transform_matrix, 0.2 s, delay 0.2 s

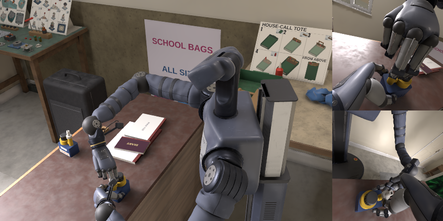R 473 -28 110, 0 -1 -100, -48 88 -1, 18, tips 15 30 124, 24 63 125, 6 63 125, -9 41 57, -22 41 51. L 473 -30 34, -38 -73 -57, -89 46 0, 51, tips 16 -12 124, 24 -78 125, 6 -78 125, -10 -43 56, -22 -42 51. Base. Camera 169 968 1078, 6 -83 -55, -100 -4 -5
right matrix: -0.878 -0.479 -0.003 0.473 -0.479 0.878 -0.009 -0.028 0.007 -0.007 -1.000 0.110; gripper: 0.018; thumb: 0.015 0.030 0.124; index: 0.024 0.063 0.125; middle: 0.006 0.063 0.125; ring: -0.009 0.041 0.057; little: -0.022 0.041 0.051
left matrix: -0.264 -0.887 -0.380 0.473 -0.508 0.462 -0.727 -0.030 0.820 0.001 -0.572 0.034; gripper: 0.051; thumb: 0.016 -0.012 0.124; index: 0.024 -0.078 0.125; middle: 0.006 -0.078 0.125; ring: -0.010 -0.043 0.056; little: -0.022 -0.042 0.051
base: 0.000 0.000 0.000

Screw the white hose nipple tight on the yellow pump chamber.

right matrix: -0.981 0.196 0.000 0.472 0.196 0.981 -0.006 -0.029 -0.001 -0.006 -1.000 0.110; gripper: 0.003; thumb: 0.017 0.044 0.120; index: 0.023 0.056 0.123; middle: 0.006 0.056 0.122; ring: -0.010 0.042 0.057; little: -0.021 0.041 0.052
left matrix: -0.263 -0.887 -0.380 0.473 -0.509 0.462 -0.726 -0.030 0.820 0.002 -0.573 0.034; gripper: 0.036; thumb: 0.017 -0.029 0.122; index: 0.023 -0.070 0.124; middle: 0.006 -0.069 0.123; little: -0.021 -0.041 0.051
